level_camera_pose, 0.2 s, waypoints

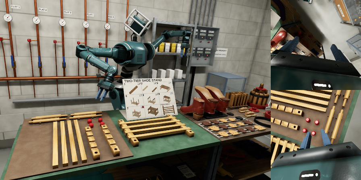R -206 421 1158, -34 84 -43, -78 1 63, 34. L 480 161 1827, 0 100 0, 52 0 85, 110. Base. Camera 578, 2 28 96, 100 -7 0
R448605540466584457422501563034 L620540707500600500552500585110 B500500500

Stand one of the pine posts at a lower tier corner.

R440612539458583463434500575034
